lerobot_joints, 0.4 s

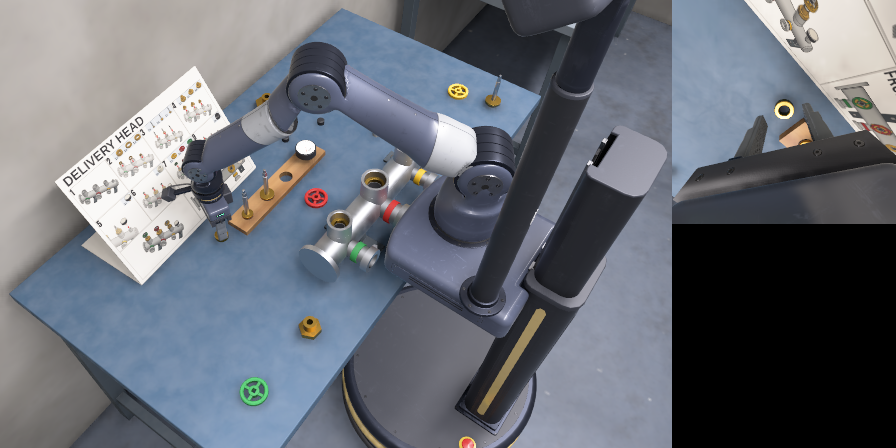R joints -31 65 65 0 50 -34, 537 289 849, 0 0 -100, 91 -41 0, 53. Torso joints 578. Base. Camera -166 812 2026, 33 -48 -81, -81 -59 2
{"j1.pos": -31.2, "j2.pos": 65.3, "j3.pos": 64.8, "j4.pos": 0.0, "j5.pos": 49.9, "j6.pos": -34.3, "grip.pos": 48, "t1.pos": 578.4, "forward.pos": 0.0, "left.pos": 0.0, "turn_left.pos": 0.0}

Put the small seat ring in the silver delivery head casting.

{"j1.pos": -31.1, "j2.pos": 65.6, "j3.pos": 64.9, "j4.pos": 0.0, "j5.pos": 49.6, "j6.pos": -34.4, "grip.pos": 48, "t1.pos": 578.3, "forward.pos": 0.1, "left.pos": -0.1, "turn_left.pos": 0.0}
